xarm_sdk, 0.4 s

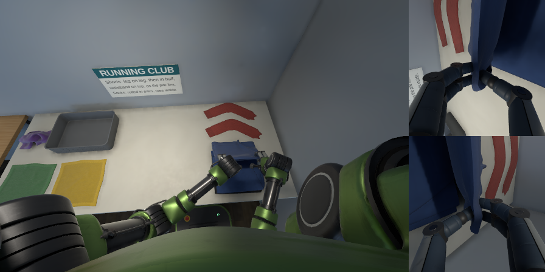R 387 -342 951, 71 -3 -71, 71 -3 71, 1, tips 0 -8 142, 12 9 145, -12 10 145. L 394 -134 950, 70 -2 -71, -71 3 -70, 2, tips 0 10 142, 12 -10 144, -12 -10 145. Base. Camera 97 -9 1781, 48 -5 -87, -11 -99 0
right.set_servo_cartesian([387.3, -341.5, 950.5, 135.0, -0.3, 87.7])
right.set_gripper_position(5)
right.move_thumb(0.0, -8.1, 142.0)
right.move_index(11.5, 9.4, 145.0)
right.move_middle(-11.5, 10.0, 144.8)
left.set_servo_cartesian([393.9, -134.1, 950.0, -135.2, 0.2, -92.2])
left.set_gripper_position(16)
left.move_thumb(0.0, 9.6, 142.1)
left.move_index(11.5, -9.9, 144.4)
left.move_middle(-11.5, -9.9, 144.8)
base.move(0.0, 0.0, 0.0)

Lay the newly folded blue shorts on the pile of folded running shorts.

right.set_servo_cartesian([382.0, -341.3, 948.5, 135.1, -0.2, 87.6])
right.set_gripper_position(0)
right.move_thumb(0.0, 14.7, 128.3)
right.move_index(11.5, -11.5, 134.6)
right.move_middle(-11.5, -10.2, 134.4)
left.set_servo_cartesian([384.7, -133.1, 945.7, -135.4, 0.2, -92.2])
left.set_gripper_position(0)
left.move_thumb(0.0, -14.6, 127.7)
left.move_index(11.5, 9.4, 135.2)
left.move_middle(-11.5, 10.2, 135.0)
base.move(0.0, -0.2, 0.0)
